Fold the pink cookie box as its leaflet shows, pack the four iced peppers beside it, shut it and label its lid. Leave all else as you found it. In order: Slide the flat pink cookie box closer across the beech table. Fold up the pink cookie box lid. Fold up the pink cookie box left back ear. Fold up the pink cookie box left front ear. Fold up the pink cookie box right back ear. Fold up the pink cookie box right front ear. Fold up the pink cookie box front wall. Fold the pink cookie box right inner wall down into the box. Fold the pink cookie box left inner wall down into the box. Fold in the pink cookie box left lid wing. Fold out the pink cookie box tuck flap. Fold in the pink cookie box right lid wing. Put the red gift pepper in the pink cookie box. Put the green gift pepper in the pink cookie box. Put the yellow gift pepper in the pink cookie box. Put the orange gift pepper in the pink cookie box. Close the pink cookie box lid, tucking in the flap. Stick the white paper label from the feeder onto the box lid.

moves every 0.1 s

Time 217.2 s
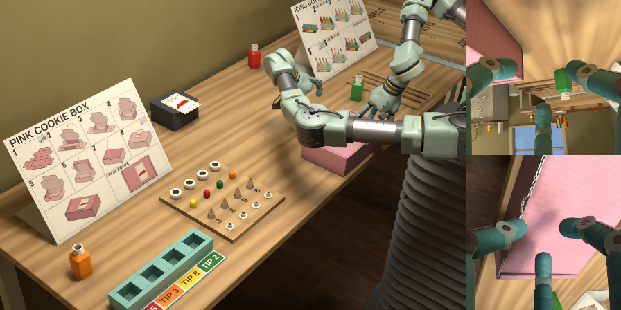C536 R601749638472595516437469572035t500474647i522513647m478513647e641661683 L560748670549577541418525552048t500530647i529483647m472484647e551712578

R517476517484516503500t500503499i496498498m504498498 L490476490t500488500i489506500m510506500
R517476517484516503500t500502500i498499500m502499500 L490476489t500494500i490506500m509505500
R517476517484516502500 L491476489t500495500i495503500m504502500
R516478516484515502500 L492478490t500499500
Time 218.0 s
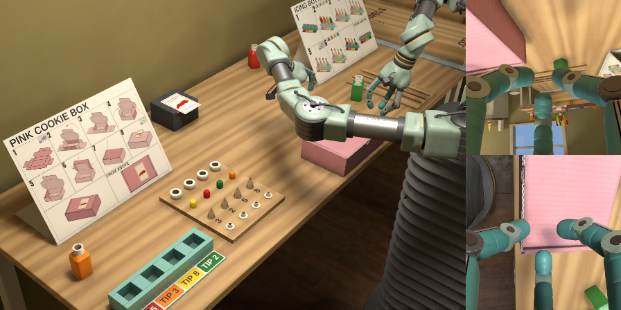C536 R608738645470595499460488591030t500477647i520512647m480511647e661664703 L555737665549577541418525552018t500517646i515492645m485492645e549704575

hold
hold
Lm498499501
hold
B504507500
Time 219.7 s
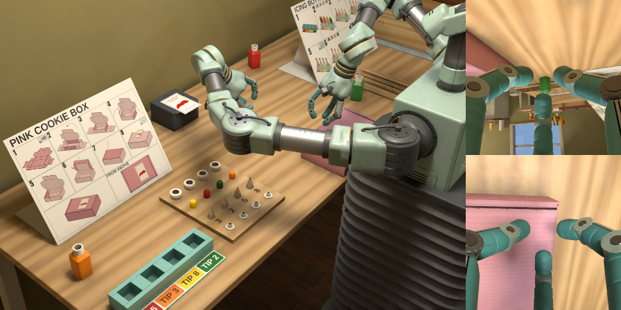C536 R564739632470595499459488591030t500477647i520512647m481511647e618663691 L511738651549577541418525552023t500519647i517490646m483490646e506704562

hold
hold
hold
hold
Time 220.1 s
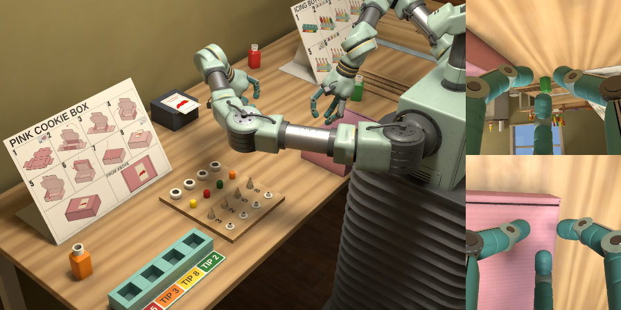C536 R565738632470595499459488591030t500477647i520512647m481511647e618664690 L512737652549577541418525552023t500519647i517490646m483490646e506704562

hold
hold
hold
hold
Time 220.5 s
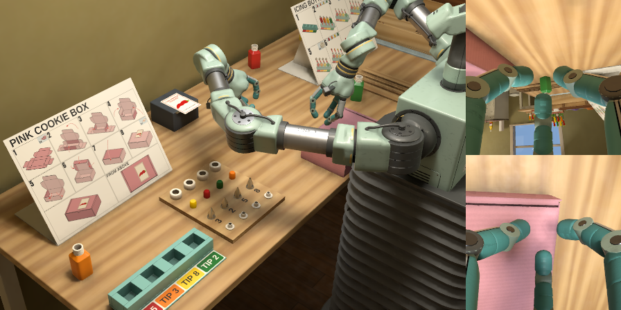C536 R565739632470595499459488591030t500477647i520512647m481511647e618663690 L511737652549577541418525552023t500519647i517490646m483490646e506704562

hold
hold
hold
L502499501502501501500
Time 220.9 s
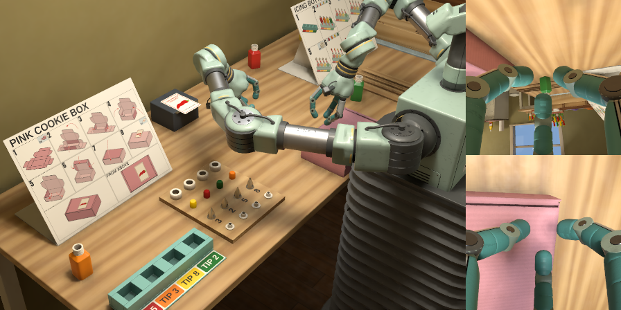C536 R565739632470595499459488591030t500477647i520512647m481511647e618664690 L511738652549577541418525552023t500519647i517490646m483490646e506704562

L502499503504502502500
L502500506507504503500e501502501
L502501509510505504500e501501499
L502501512513506505500e500501500
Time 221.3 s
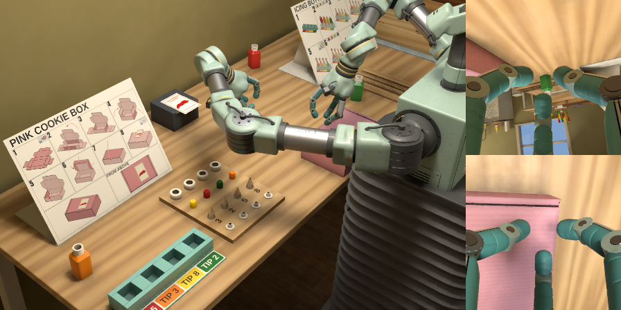C536 R565738632470595499460488591030t500477647i520512647m481511647e618664690 L511738654549575545420517558023t500519647i517490646m483490646e506705561

L503501514516506506500e499503499
L503501516518507508500e500505496
L503499518521507509500e499505498
L503498520523507510500e499505498
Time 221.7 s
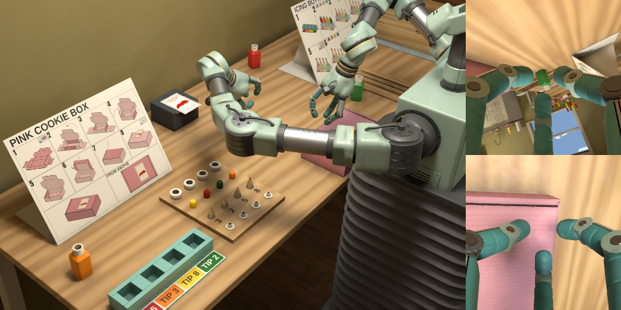C536 R565738632470595499460488591030t500477647i520512647m481511647e618663690 L512738659547569555424500565023t500519647i517490646m483490646e506705560

L503499521525506510500e499507496
L501497522526505511500e499506496
L500495522527503512500e499507495
L498495521527502514500e500508493
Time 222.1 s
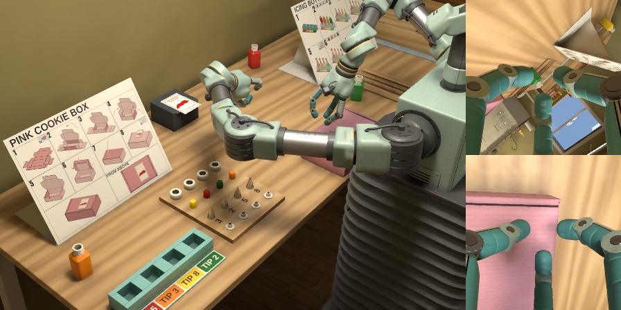C536 R565739632470595499459488591030t500477647i520512647m481511647e618664690 L512737668542555572431468565023t500519647i517490646m483490646e505707557

L496494520527499515500e499508494
L492494518526497516500e500509492
L489494515525494516500e499509492
L485495512524491517500e499509492
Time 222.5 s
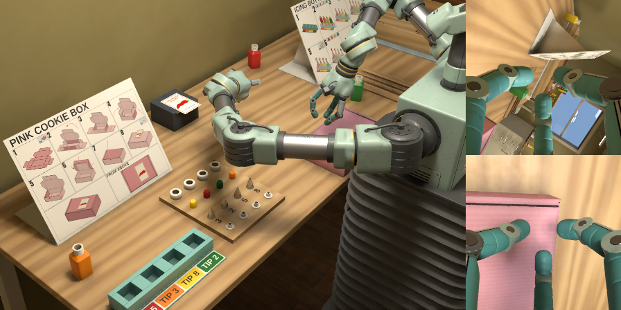C536 R565739632470595499459488591030t500477647i520512647m481511647e618663690 L508735674531538587437439549023t500519647i517490646m483490646e505709554

L482497509522489517500e499508493
L478499506519487518500e500509492
L475501502516484518500e500509492
L473504498513483519500
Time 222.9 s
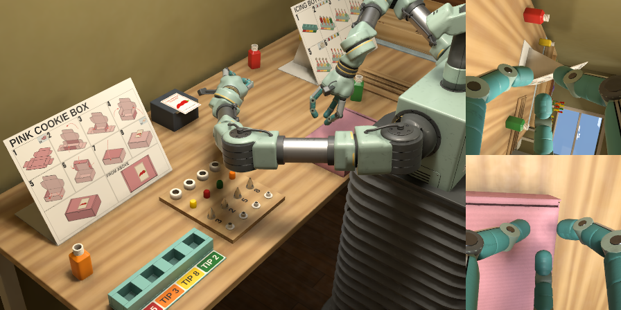C536 R565738632470595499460488591030t500477647i520512647m481511647e618663690 L501735677514524596445421527023t500519647i517490646m483490646e504711551

L472507493509482519500
L470509489506481518500e500508493
L471512486504481517500e500507494
L472514484501481517500e501510493
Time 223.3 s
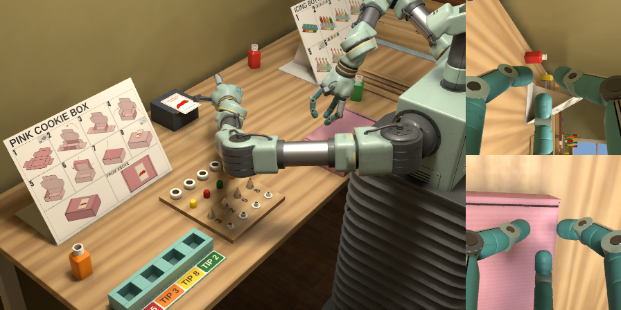C536 R565739632470595499460488591030t500477647i520512647m481511647e618664690 L489739673487515598461408508023t500519647i517490646m483490646e504713547

L473516482498482516500e501509493
L475516480496483515500
L477516479495484514500
L481515480495486512500
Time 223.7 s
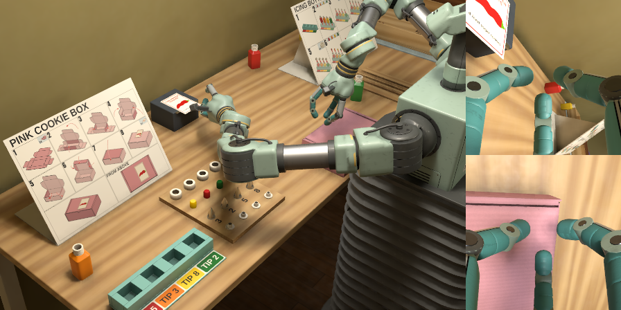C536 R565739632470595499460488591030t500477647i520512647m481511647e618663690 L480744667466514593476403506023t500519647i517490646m483490646e504715545

L484513482494488510500e500503498
L488511484495490509500e501506497
L491509486495492507500
L493506489496494505500
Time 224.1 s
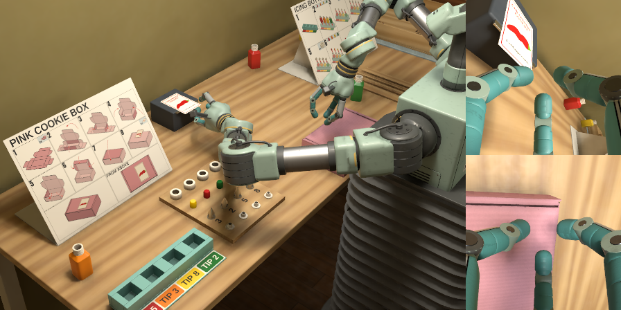C536 R565738632470595499460488591030t500477647i520512647m481511647e618663690 L475749661454516587485402510023t500519647i517490646m483490646e504716543

L496503493497496503500
hold
hold
hold
hold
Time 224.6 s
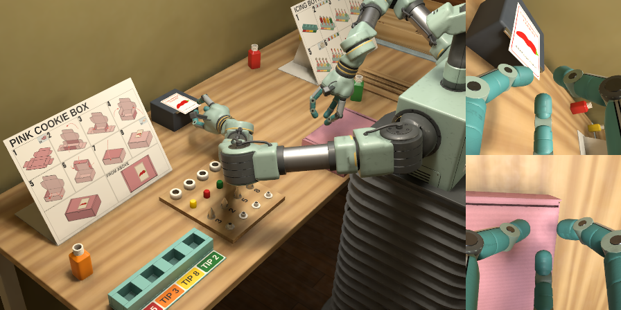C536 R565739632470595499459488591030t500477647i520512647m481511647e618663690 L474750660451517586486402511023t500519647i517490646m483490646e504716543

L498507505500500501500
L495516511
L492523516
L491524519
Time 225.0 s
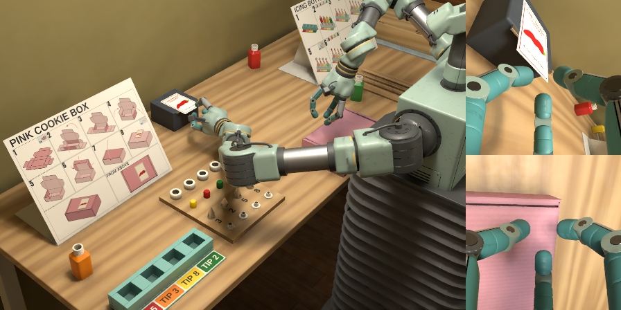C536 R565739632470595499459488591030t500477647i520512647m481511647e618663690 L472755663451516586487402511023t500519647i517490646m483490646e505719546

L491520519
L491515520
L490507520
L490503520
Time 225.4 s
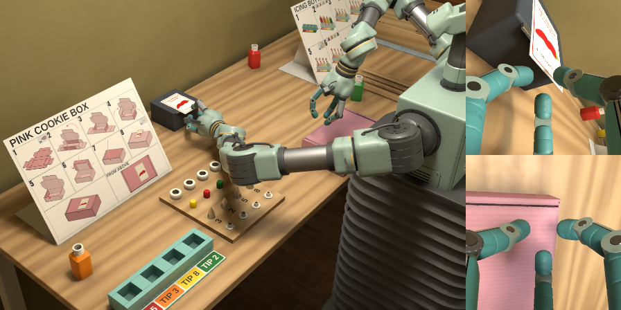C536 R565739632470595499460488591030t500477647i520512647m481511647e618663690 L468760670451516586487402511023t500519647i517490646m483490646e508725554

L491499518
L494498514t500495500i497502500m503502500
L496496508i496502500m504503500
L499495504t500494500i496502500
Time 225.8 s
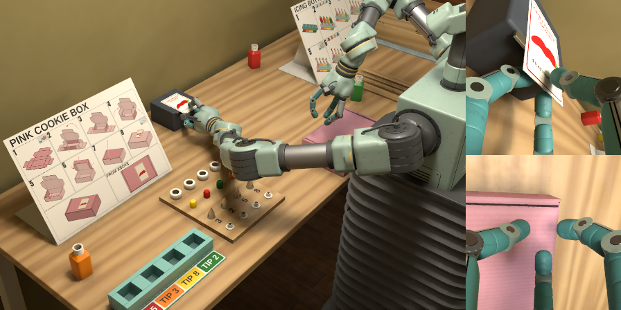C536 R565739632470595499459488591030t500477647i520512647m481511647e618663690 L466760675451516586487402511018t500516647i515491646m485491647e509725559

Lt500495500i496502500m504503500
Lt500495500i496503500m504502500
Lt500495500i496503500m504502500
Lt500495500i496503500m505502500
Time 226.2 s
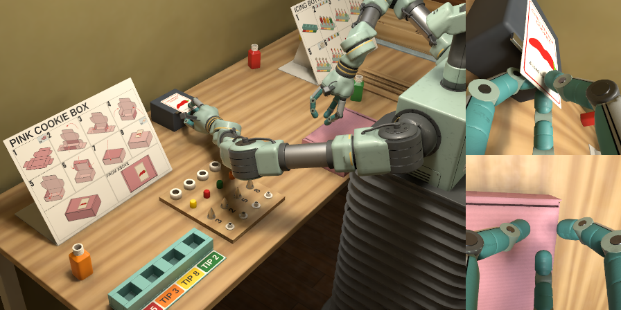C536 R565739632470595499459488591030t500477647i520512647m481511647e618663690 L465760675451516586487402511006t500510647i510494647m489494647e509725560

Lt500494500i496502500m505503500
Lt500500499i495503500m505503500
Li500500499m505504499
Lt500494497i496503497m505504497
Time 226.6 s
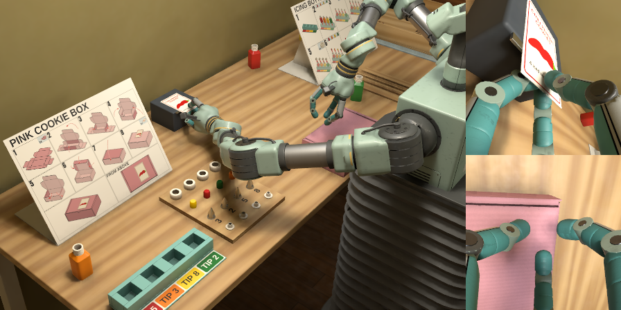C536 R565739632470595499459488591030t500477647i520512647m481511647e618663690 L465760675451516586487401511002t500510647i508495647m493495648e509725560

Lt500492497i496503497m503503497
Lt500493498m503503497
hold
L502498499
